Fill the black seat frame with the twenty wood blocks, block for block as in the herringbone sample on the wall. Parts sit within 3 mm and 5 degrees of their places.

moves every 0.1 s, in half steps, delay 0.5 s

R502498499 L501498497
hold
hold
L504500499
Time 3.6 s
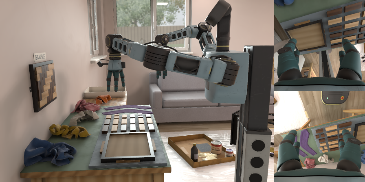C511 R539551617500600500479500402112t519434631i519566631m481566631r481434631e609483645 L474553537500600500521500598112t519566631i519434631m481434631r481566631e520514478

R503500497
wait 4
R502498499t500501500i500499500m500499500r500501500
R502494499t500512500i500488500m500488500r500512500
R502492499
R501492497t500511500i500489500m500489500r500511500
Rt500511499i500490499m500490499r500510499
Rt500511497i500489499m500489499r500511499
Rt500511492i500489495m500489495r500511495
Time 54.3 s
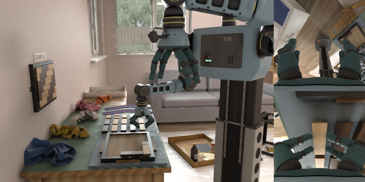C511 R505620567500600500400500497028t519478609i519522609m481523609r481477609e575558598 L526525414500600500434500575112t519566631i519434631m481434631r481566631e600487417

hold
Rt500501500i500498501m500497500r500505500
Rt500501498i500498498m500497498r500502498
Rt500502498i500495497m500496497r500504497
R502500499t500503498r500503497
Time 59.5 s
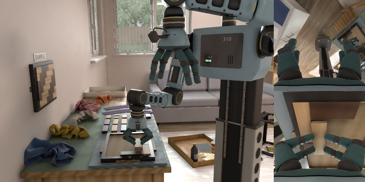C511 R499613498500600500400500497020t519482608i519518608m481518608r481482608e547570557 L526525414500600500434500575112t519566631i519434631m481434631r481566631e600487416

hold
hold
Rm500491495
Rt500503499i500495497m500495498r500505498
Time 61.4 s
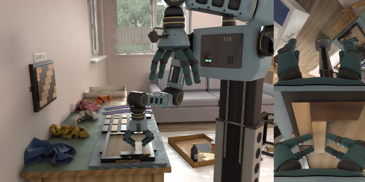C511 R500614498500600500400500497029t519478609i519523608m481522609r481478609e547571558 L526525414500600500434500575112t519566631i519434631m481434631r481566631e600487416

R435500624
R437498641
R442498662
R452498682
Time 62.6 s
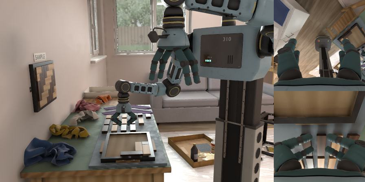C511 R481611563501600498400501497029t519478609i519523608m481522609r481478609e552563593 L525525414500600500434500575112t519566631i519434631m481434631r481566631e600487416

R612500636
R612504614
R602510590
R584516567e562482484
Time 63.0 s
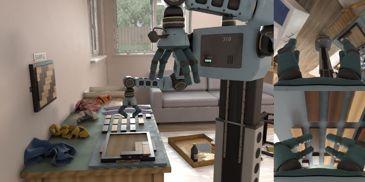C511 R491611596500600498400500496029t519478609i519523608m481522609r481478609e568555604 L525525414500600500434500575112t519566631i519434631m481434631r481566631e600487417

R561516544e542498476
R539514524e524510474
R521508511e511512479
hold
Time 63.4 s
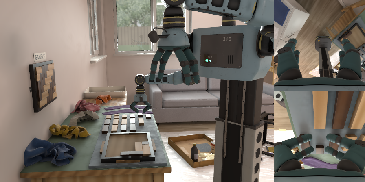C511 R508612616500600499400500496029t519478609i519523608m481522609r481478609e584549606 L526525414500600500434500575112t519566631i519434631m481434631r481566631e600487417

R507502502
hold
hold
hold
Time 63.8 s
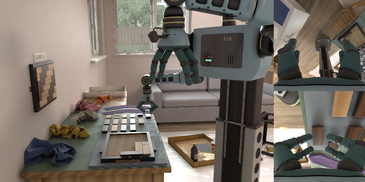C511 R516614622500600499400500496029t519478609i519523608m481522609r481478609e589548603 L526525414500600500434500575112t519566631i519434631m481434631r481566631e600487417

hold
hold
hold
R501508497
R500516496501502502500
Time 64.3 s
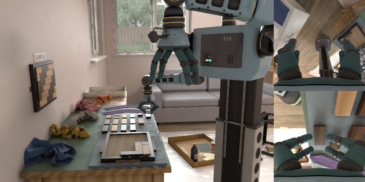C511 R516614622501600500400501496029t519478609i519523608m481522609r481478609e589549601 L525525414500600500434500575112t519566631i519434631m481434631r481566631e600487417

R500526496
R503530497
R504526499
R503518501
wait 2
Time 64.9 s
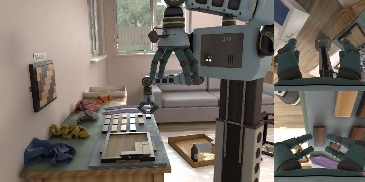C511 R516616622500600500400500497029t519478609i519523608m481522609r481478609e589550601 L526525414500600500434500575112t519566631i519434631m481434631r481566631e600487417

hold
hold
Rt500504500i500496500m500495500r500505500
hold
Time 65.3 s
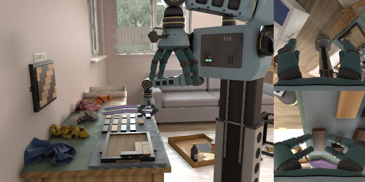C511 R516620622500600500400500497029t519478609i519523608m481522609r481478609e589551600 L525525414500600500434500575112t519566631i519434631m481434631r481566631e600487417

Rt500504500i500496500
Rt500499500i500496500m500501500r500499500
Rt500501499i500498499m500497498r500503498
Rt500502498i500497498m500496497r500505497
Rt500503499
R502500499i500498499m500497499
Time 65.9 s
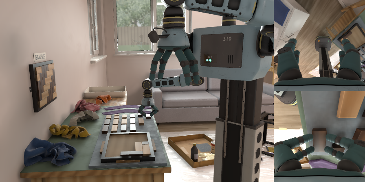C511 R516620622500600500400500497023t519481609i519520608m481519609r481481609e588551600 L526525414500600500434500575112t519566631i519434631m481434631r481566631e600487417

R502498499m500496499
Rt500502499i500497498m500495498
Rt500503499i500496498r500505498
R502496499i500495497m500494497r500506497
R503494501t500504498i500494497m500493497
R503492501m500493496r500507496
R503488501i500493496m500492495r500508495
R502482499t500505497i500492495m500491495r500509495
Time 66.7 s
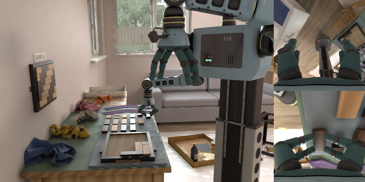C511 R516620622500600500400500497020t519482608i519518608m481518608r481482608e588551600 L526525414500600500434500575112t519566631i519434631m481434631r481566631e600487417

R502472499
R501462497500498500500t500506496i500491494m500490494r500510494
R493456494500492500500
R484456485500484500500
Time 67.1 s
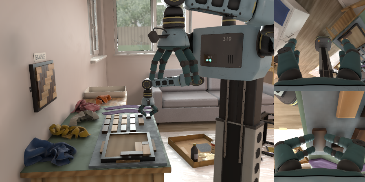C511 R516619622500600500400500497020t519482608i519518608m481518608r481482609e589551600 L525525414500600500434500575112t519566631i519434631m481434631r481566631e600487417

R468464471500476500500
R454476457500466500500
R443488444500460500500
R437494434500456500500
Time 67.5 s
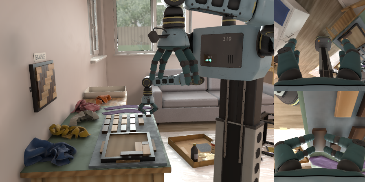C511 R516615621500600500400500496020t519482608i519518608m481518609r481482609e589549601 L525525414500600500434500575112t519566631i519434631m481434631r481566631e600487417

R433498422500456500500
R433498412500456500500
R434498401498454501500
R436498389498454501500i500490493m500489493r500511493
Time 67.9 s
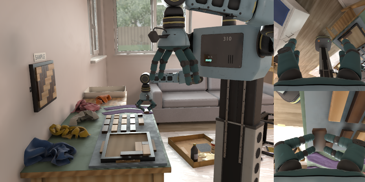C511 R512610618500600500401500485020t519482608i519518608m481518609r481482609e587549603 L526525414500600500434500575112t519566631i519434631m481434631r481566631e600487417

R441498379498454501500
R447498368498456501500
R456498358498456501500
R468498350498454501500
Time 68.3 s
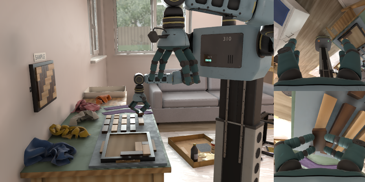C511 R500609604500600501409501459020t519482608i519518608m481518609r481482609e575551607 L525525414500600500434500575112t519566631i519434631m481434631r481566631e600487417

R479498346498454501500
R492498345498454501500
R503498347498454501500
R517498351498456501500
